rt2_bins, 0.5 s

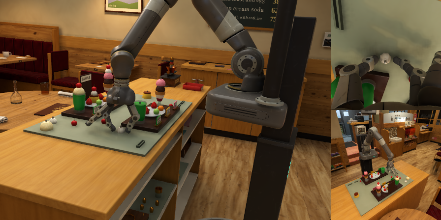R 483 235 33, 0 0 -100, 93 35 0, 40, tips 0 -32 175, 30 125 157, 0 30 178, -30 124 157. Base. Camera -162 1117 444, 43 -86 -29, -88 -47 7

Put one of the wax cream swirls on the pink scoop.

0 128 128 127 128 128 128 226 128 131 128 128 128 128 128 125 128 128 128 128 128 128 128
